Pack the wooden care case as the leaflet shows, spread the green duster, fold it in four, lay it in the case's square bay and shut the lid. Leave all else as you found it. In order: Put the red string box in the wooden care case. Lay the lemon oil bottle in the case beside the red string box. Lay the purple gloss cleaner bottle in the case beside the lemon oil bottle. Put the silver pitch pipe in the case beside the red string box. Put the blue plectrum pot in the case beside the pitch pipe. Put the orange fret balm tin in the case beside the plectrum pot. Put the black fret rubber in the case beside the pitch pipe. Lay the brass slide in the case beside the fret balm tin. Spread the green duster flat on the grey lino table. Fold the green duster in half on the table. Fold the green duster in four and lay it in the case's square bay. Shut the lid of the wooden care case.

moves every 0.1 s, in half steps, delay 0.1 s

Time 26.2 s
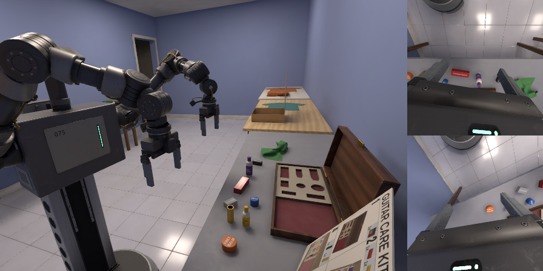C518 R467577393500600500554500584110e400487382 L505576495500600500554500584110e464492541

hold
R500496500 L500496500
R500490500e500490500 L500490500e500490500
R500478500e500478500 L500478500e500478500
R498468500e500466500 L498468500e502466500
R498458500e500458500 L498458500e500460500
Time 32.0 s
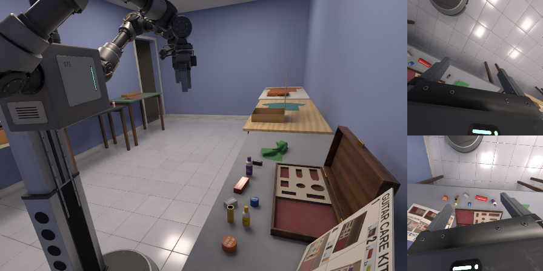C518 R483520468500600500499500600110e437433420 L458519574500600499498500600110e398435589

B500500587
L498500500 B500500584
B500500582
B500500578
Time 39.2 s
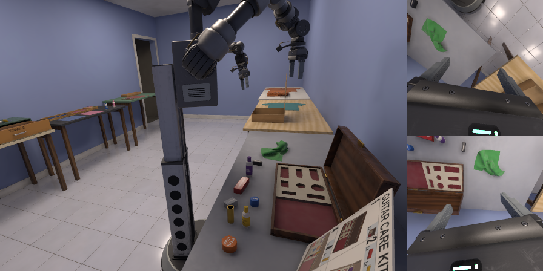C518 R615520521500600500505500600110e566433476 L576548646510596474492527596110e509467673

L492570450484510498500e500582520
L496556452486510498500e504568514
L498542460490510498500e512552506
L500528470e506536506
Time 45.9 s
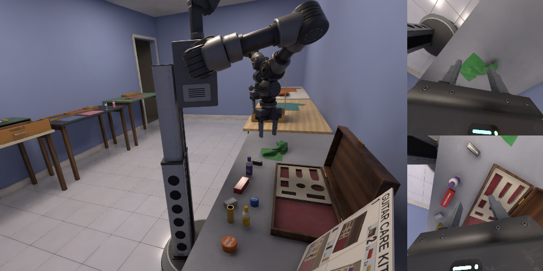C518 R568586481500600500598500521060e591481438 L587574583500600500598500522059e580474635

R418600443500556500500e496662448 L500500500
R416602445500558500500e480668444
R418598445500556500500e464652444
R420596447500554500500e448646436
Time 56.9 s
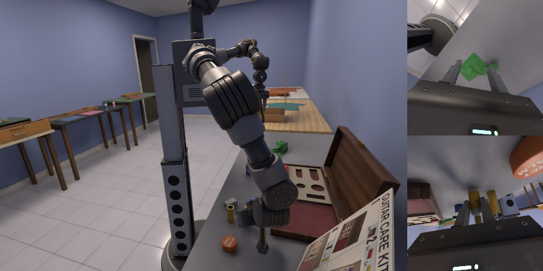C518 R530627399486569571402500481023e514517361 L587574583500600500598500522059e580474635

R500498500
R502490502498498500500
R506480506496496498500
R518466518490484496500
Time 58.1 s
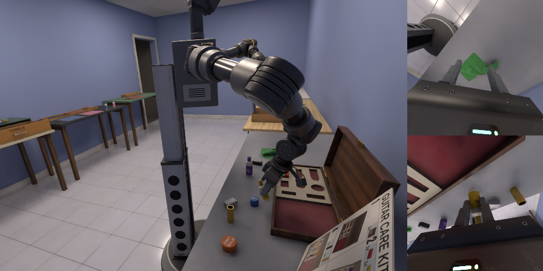C518 R555615423474595518444500417023e545512372 L587574583500600500598500522059e580474635

R579500581482430460500e611506581
R579500581488430460500e597506581
R581500581492430458500
R579500581498430456500
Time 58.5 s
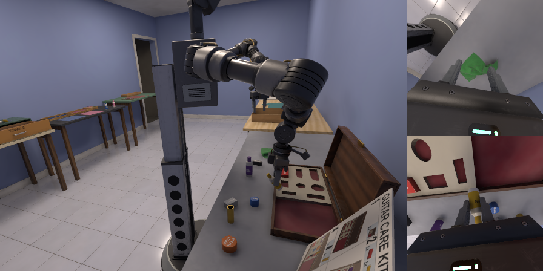C518 R571615439496600501489501401023e564514387 L587575583500600500598500522059e580474635

R579498579502430456500
R577498577508430458500
R579500577514432458500
R577502579520432460500e476526482
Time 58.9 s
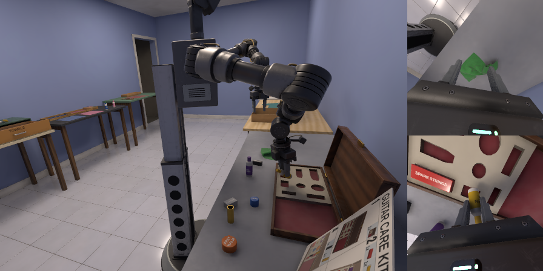C518 R586615455522597509536500407023e568518393 L587574583500600500598500522059e580474635

R579502579524430462500
R581500577528430464500
R579502573532430468500
R573514565536432472500
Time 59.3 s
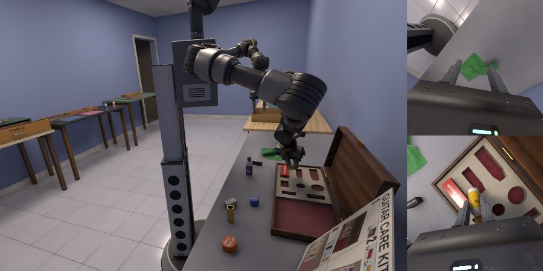C518 R601616470533587538575500434023e564523391 L587574583500600500598500522059e580474635

R560528554536438476500
R540534536530452482500
R522530520520466490500
R510518506512482496500
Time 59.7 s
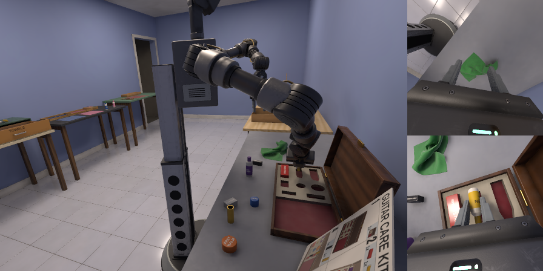C518 R610622479525573563593500463023e564530395 L587575583500600500598500522059e580474635

hold
hold
hold
hold
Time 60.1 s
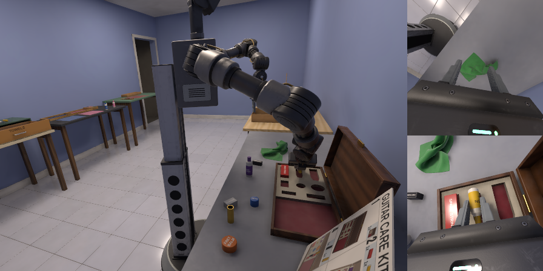C518 R611622479524572566594500466023e564531395 L587574583500600500598500522059e580474635

R500506498
R500510498
R500518498
R500520500
R498520500
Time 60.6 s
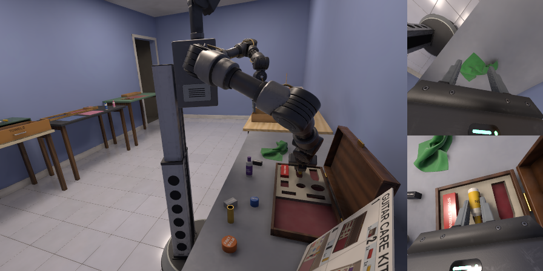C518 R611625478524572566594500466023e564533397 L587574583500600500598500522059e580474635

R498514500
R500508500
hold
hold
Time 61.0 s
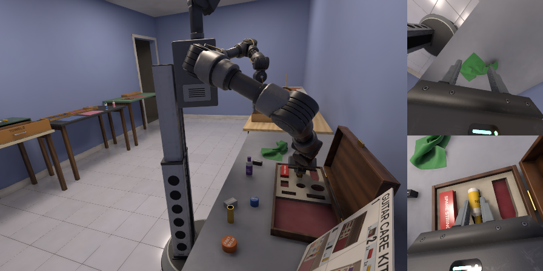C518 R611627478524572566594500466023e564535397 L587574583500600500598500522059e580474635

hold
R500500498500500500510
R500500498500500500508
hold
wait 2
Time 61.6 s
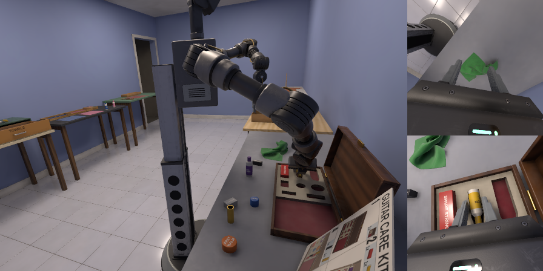C518 R611628478524572566594500466031e564535397 L587574583500600500598500522059e580474635

hold
R500494500
R500486500
R498472500496502500500
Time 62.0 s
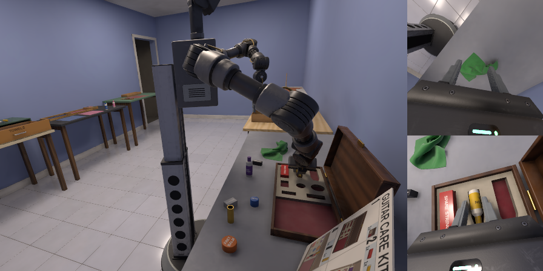C518 R611626478524572566594500466031e564534397 L587574583500600500598500522059e580474635

R492460502492506502500
R482456504482516508500e514456488
R468460504470530514500e526452502
R456470504460540522525
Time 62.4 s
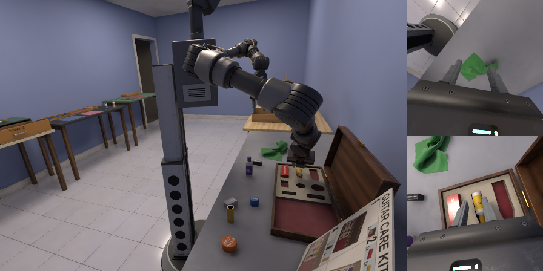C518 R608619479526579555590501456031e566527395 L587574583500600500598500522059e580474635

R446478506456546528500
R444488506456548532500
R442492504456550536500
R442496502458550540500
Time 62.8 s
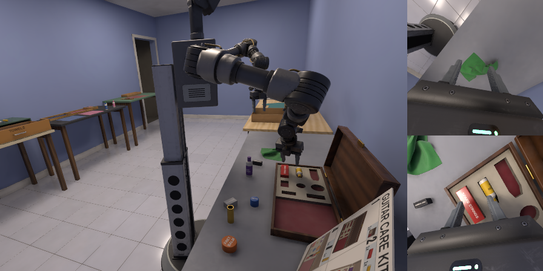C518 R597616480520595523571502430056e578520409 L587574583500600500598500522059e580474635

R442496502460550544500
R440496502464550548500
R438496504468550550500e529494592
R438496504474550552500e523486576
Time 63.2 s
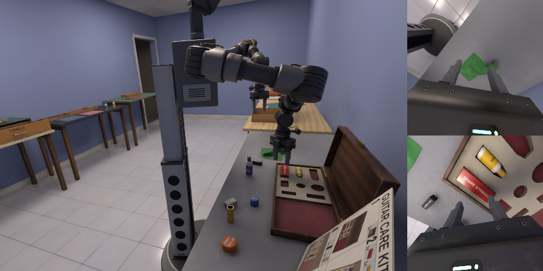C518 R586615480494600498544501410056e586518428 L587574583500600500598500522059e580474635

R436496504478552554500e516484560
R438494504484552556500e510494540
R438492504490550558500
R440492504494550558500
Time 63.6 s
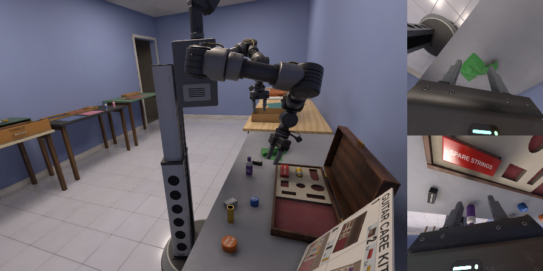C518 R574614481457590495512500401056e588517436 L587575583500600500598500522059e580474635

R442492504498548556500e490528488
R452492502502540546500e490520480
R466492502504530534500
R478496502502518520500
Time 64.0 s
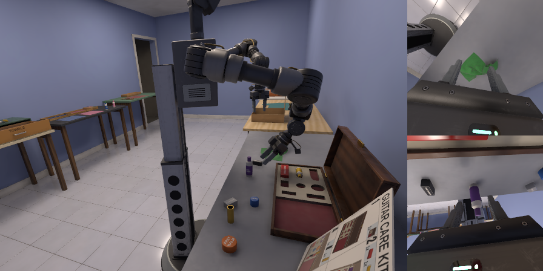C518 R565612482432573511484500401056e586522432 L587574583500600500598500522059e580474635

hold
R496500502500502502500
hold
R500500500
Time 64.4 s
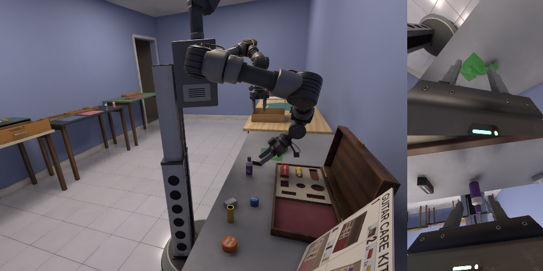C518 R563612482430570514480500402056e586523432 L587574583500600500598500522059e580474635

R500500500
R494506500
R488514502
R476524504
R468532506
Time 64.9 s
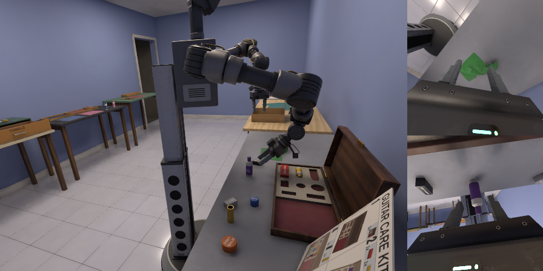C518 R561615483430570514480500402056e585525432 L587574583500600500598500522059e580474635

R462538506
R462538506
R464534506
R470528506
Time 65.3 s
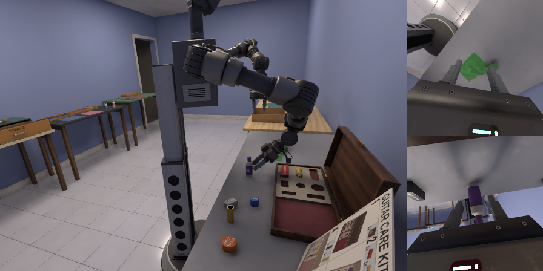C518 R554622484430570514480500402056e583532432 L587574583500600500598500522059e580474635

R480520504
R488512502
hold
R498502500500500500460
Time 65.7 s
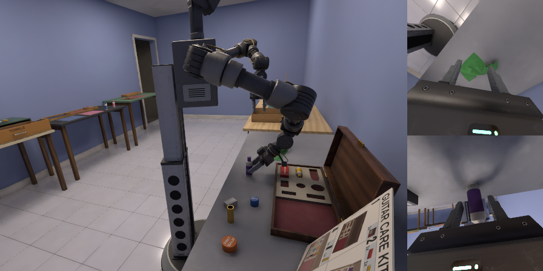C518 R551625485430570514480500402056e581534432 L587574583500600500598500522059e580474635

R500500500500500500460
R498500500500500500460
R500500500500500500460
R500500500500500500466
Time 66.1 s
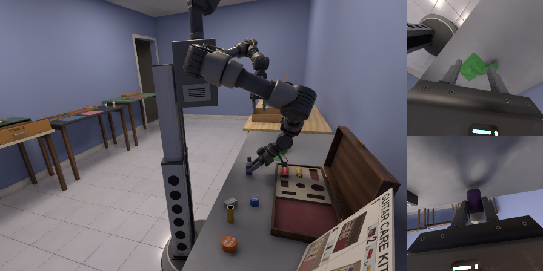C518 R551625485430570514480500402031e581535432 L587574583500600500598500522059e580474635

hold
R500498500
R500488500
R500474500500496496500
R502450500500486486500
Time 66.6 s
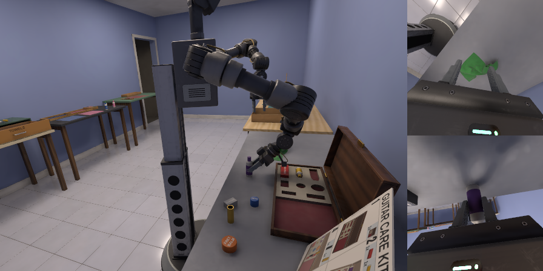C518 R551624485430570514480500402031e582533431 L587574583500600500598500522059e580474635

R510432498498476474500
R534434496498462458500
R562452492500454448500
R592474489504448444500
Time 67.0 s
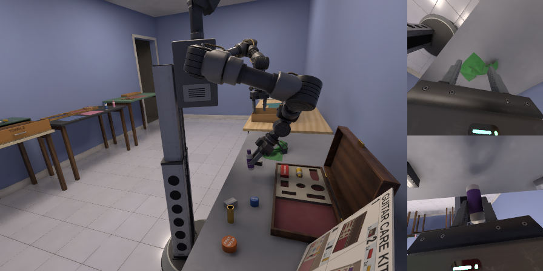C518 R555612484445583501499501400031e587520432 L587574583500600500598500522059e580474635

R610490487508448442500
R618498483514448444500e510448500
R620500483520446444500e502456472
R622500481526446444500e492470444
